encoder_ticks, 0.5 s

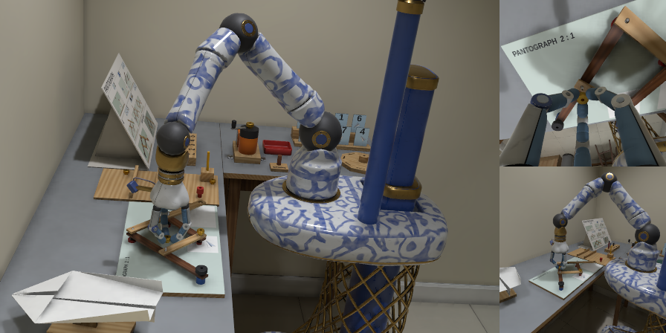R joints 7 40 47 111 -41 47 -163, 439 213 80, 0 0 -100, -70 -71 0, 13, tips 0 -14 146, 12 7 146, -13 7 146. Torso joints 532. Base. Camera 420 1538 862, -11 -91 -40, -99 7 10
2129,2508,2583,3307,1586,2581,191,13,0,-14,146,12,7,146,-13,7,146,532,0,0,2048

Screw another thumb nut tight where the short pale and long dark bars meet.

2114,2531,2562,3304,1565,2561,205,0,0,-5,141,0,0,139,0,0,138,532,0,0,2048
